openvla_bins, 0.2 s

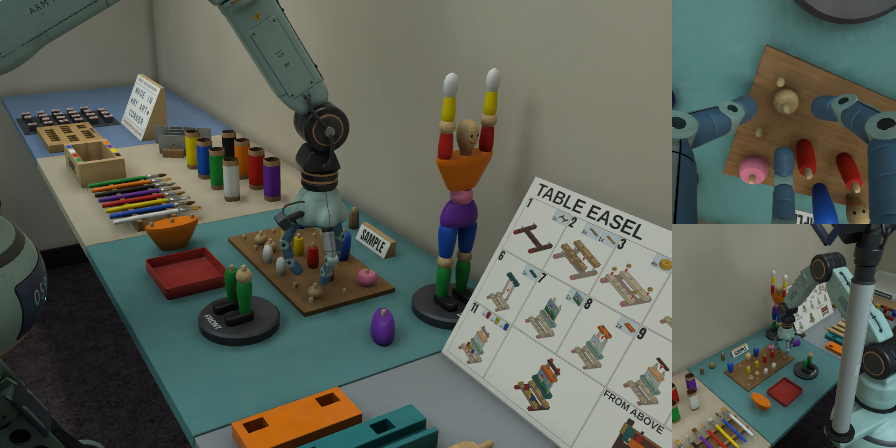R -32 76 1151, -3 92 39, -39 -37 84, 49, tips 0 -32 147, 28 17 147, -28 16 147. Base. Camera 593, 2 -92 -40

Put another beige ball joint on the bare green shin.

128 131 129 128 128 128 87 128 128 128 128 128 128 128 128 128 128 128 128
